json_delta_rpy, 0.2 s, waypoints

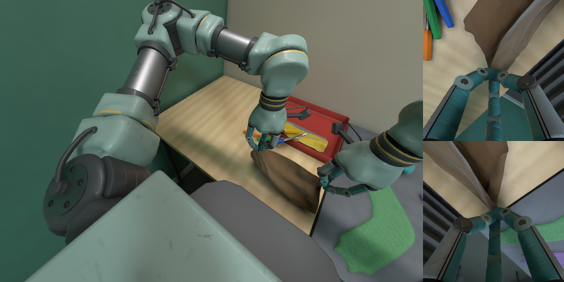R 389 -85 130, 0 8 -100, 33 -94 -8, 0, tips 0 -3 146, 9 2 150, -5 5 149. L 391 106 130, 0 -8 -100, -37 -93 8, 0, tips 0 7 147, 7 -1 148, -10 -4 149. Base. Camera 85 49 482, 49 41 -77, 64 -77 0

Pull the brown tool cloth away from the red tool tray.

{"right": {"position": {"x": 5.1, "y": -2.8, "z": 21.9}, "rotation": {"roll": -0.5, "pitch": -0.1, "yaw": -0.2}, "grip": 0.11, "thumb": {"thumb_x": 0.0, "thumb_y": 14.0, "thumb_z": -8.1}, "index": {"index_x": -23.9, "index_y": -10.9, "index_z": -16.1}, "middle": {"middle_x": 21.5, "middle_y": -14.6, "middle_z": -15.5}}, "left": {"position": {"x": 3.8, "y": -1.8, "z": 21.8}, "rotation": {"roll": 0.5, "pitch": -0.1, "yaw": -0.1}, "grip": 0.07, "thumb": {"thumb_x": 0.0, "thumb_y": -14.5, "thumb_z": -8.4}, "index": {"index_x": -20.2, "index_y": 10.0, "index_z": -14.3}, "middle": {"middle_x": 22.9, "middle_y": 12.0, "middle_z": -14.0}}}
